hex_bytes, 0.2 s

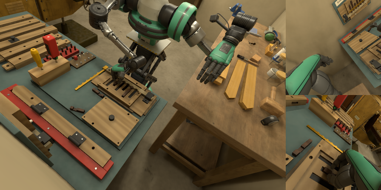R -18 653 611, 0 100 0, -84 0 55, 8, tips 16 30 124, 16 61 125, 6 45 63, -10 43 56, -22 42 51. L 352 374 478, 0 100 0, 56 0 83, 96, tips 15 12 123, 21 -106 124, 4 -106 125, -13 -107 122, -28 -104 102. Base. Camera 1515, 16 77 62, 98 -21 0

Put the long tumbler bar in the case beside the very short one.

80C7F67BD800800800E9D8008008007F38208008017F88258027E98287FA7F3821800800800800800800000800800800800800800800800800800800800800800800800800800
